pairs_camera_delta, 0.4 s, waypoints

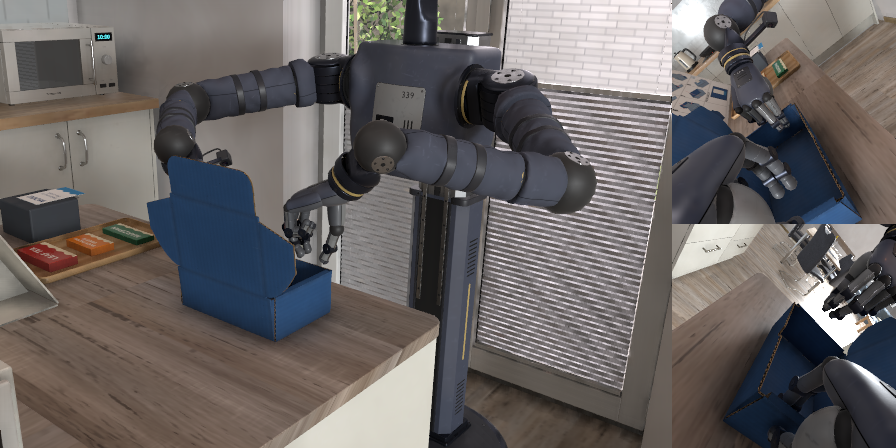R -198 63 1229, -1 99 16, 78 11 -61, 3, tips 17 40 122, 23 58 125, 10 59 123, -10 43 56, -22 42 51. L -34 42 1096, -9 93 37, 81 28 -51, 24, tips 15 -27 124, 24 -66 125, 6 -66 125, -10 -40 66, -22 -39 59. Base. Camera 1379, 2 -95 -32

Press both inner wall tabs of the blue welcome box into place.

R: position x=-2 y=+4 z=+1 rotation rx=+0.0 ry=+0.1 rz=+0.0 grip=-3 thumb thumb_x=+3 thumb_y=+25 thumb_z=-13 index index_x=-2 index_y=-16 index_z=-7 middle middle_x=-4 middle_y=-15 middle_z=-8 ring ring_x=+0 ring_y=+0 ring_z=+1 little little_x=+1 little_y=+0 little_z=+0 | L: position x=-15 y=+32 z=-13 rotation rx=+0.0 ry=+0.0 rz=+0.0 grip=-1 thumb thumb_x=+0 thumb_y=+0 thumb_z=+0 index index_x=+0 index_y=+0 index_z=+0 middle middle_x=+1 middle_y=+0 middle_z=+0 ring ring_x=+0 ring_y=+0 ring_z=+0 little little_x=+0 little_y=+0 little_z=+0
